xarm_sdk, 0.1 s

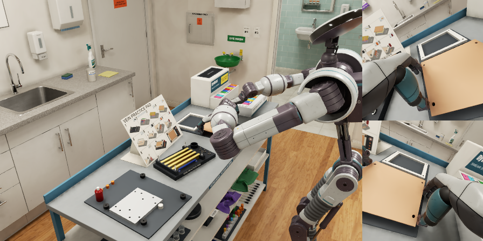R 670 -253 37, 1 17 -99, 99 -11 -1, 70, tips 17 13 153, 28 104 154, 6 103 155. L 691 -7 38, 1 -10 -100, -99 -11 0, 99, tips 16 1 153, 31 -119 154, 9 -118 154. Base. Camera -118 1633 1023, 48 -76 -44, -85 -52 -3
right.set_servo_cartesian([670.3, -253.2, 37.3, -179.2, -9.8, 83.6])
right.set_gripper_position(499)
right.move_thumb(17.3, 13.2, 152.5)
right.move_index(28.1, 103.6, 154.3)
right.move_middle(6.0, 103.4, 154.5)
left.set_servo_cartesian([691.3, -6.7, 37.9, 179.8, -5.7, -83.7])
left.set_gripper_position(707)
left.move_thumb(15.6, 0.9, 152.6)
left.move_index(31.4, -118.8, 154.3)
left.move_middle(8.9, -118.0, 154.2)
base.move(0.0, 0.0, 0.0)

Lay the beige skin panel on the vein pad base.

right.set_servo_cartesian([670.0, -247.7, 43.3, -179.3, -10.1, 84.1])
right.set_gripper_position(502)
right.move_thumb(25.8, 12.1, 153.6)
right.move_index(32.0, 102.6, 154.3)
right.move_middle(6.0, 102.8, 154.5)
left.set_servo_cartesian([690.7, -11.0, 43.9, 179.8, -6.0, -83.9])
left.set_gripper_position(721)
left.move_thumb(27.1, 3.0, 152.6)
left.move_index(34.9, -118.5, 154.4)
left.move_middle(8.9, -117.7, 154.2)
